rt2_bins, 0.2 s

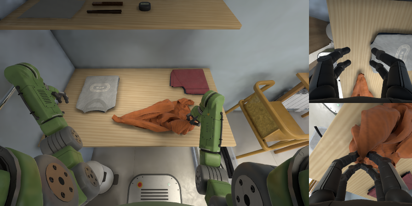R 453 -233 101, 12 7 -99, 70 71 13, 0, tips 19 -5 148, 18 11 148, -18 4 146, -18 -5 146. L 481 509 212, 6 6 -100, 100 0 6, 50, tips 18 33 146, 18 -33 147, -18 -33 147, -18 33 147. Base. Head 0 56. Camera 104 1 810, 56 0 -83, 0 -100 0

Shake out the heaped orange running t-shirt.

0 128 129 129 128 128 128 255 128 128 128 128 128 128 128 128 128 128 128 128 128 127 117 128 128 128 153 128 128 128 128 128 128 128 128 128 128 128 128 128 128 128 128 128
